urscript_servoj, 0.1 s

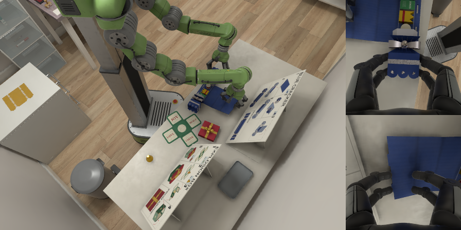R joints -5 19 15 58 143 116 -8, 555 -149 22, -4 2 -100, -90 43 5, 38, tips 18 -29 131, 18 25 129, -18 24 130, -18 -31 131. L joints -9 -5 40 57 65 -117 28, 452 26 34, -15 -42 -90, -93 38 -2, 52, tips 18 35 146, 18 -34 146, -18 -34 146, -18 34 145. Torso joints 791. Base. Camera 424 -816 1183, -15 42 -90, 98 15 -9
servoj([-0.0898, 0.3334, 0.2572, 1.0186, 2.4944, 2.0184, -0.1405]) # right
rq_move(179) # right
set_thumb([0.018, -0.029, 0.131]) # right
set_index([0.018, 0.025, 0.129]) # right
set_middle([-0.018, 0.024, 0.130]) # right
set_ring([-0.018, -0.031, 0.131]) # right
servoj([-0.1640, -0.0951, 0.6916, 0.9909, 1.1401, -2.0498, 0.4885]) # left
rq_move(150) # left
set_thumb([0.018, 0.035, 0.146]) # left
set_index([0.018, -0.034, 0.146]) # left
set_middle([-0.018, -0.034, 0.146]) # left
set_ring([-0.018, 0.034, 0.145]) # left
set_torso([0.791])
set_base([0.000, 0.000, 0.0000])

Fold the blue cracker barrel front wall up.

servoj([-0.1174, 0.2305, 0.3324, 1.1378, 2.4248, 2.0860, -0.1522]) # right
set_thumb([0.018, -0.028, 0.131]) # right
set_middle([-0.018, 0.025, 0.130]) # right
set_ring([-0.018, -0.027, 0.131]) # right
servoj([-0.1645, -0.0976, 0.6853, 0.9940, 1.1320, -2.0324, 0.4879]) # left
rq_move(179) # left
set_thumb([0.018, 0.026, 0.144]) # left
set_index([0.019, -0.023, 0.144]) # left
set_middle([-0.017, -0.021, 0.143]) # left
set_ring([-0.017, 0.022, 0.144]) # left
set_base([0.000, 0.000, 0.0002])
